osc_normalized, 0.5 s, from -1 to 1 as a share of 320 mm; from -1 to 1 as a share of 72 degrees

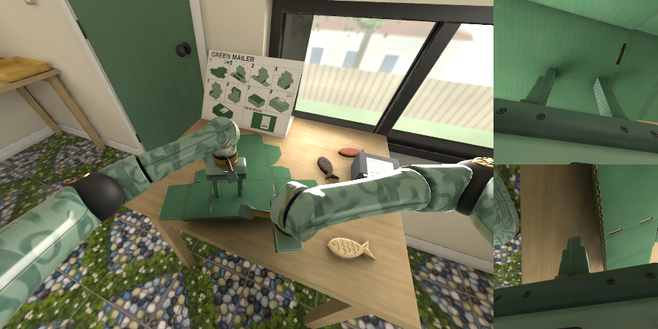R 401 -78 45, 30 3 -95, 95 5 30, 0. L 535 58 16, -16 -1 -99, -5 100 0, 59. Base. Head 0 46. Camera 185 0 504, 70 0 -72, 0 -100 0

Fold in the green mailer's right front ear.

[0.028, -0.140, -0.086, -0.005, -0.049, -0.003, 1.00, 0.000, 0.000, 0.000, 0.000, 0.000, 0.000, -0.08, 0.000, 0.000, 0.000, 0.000, 0.000]
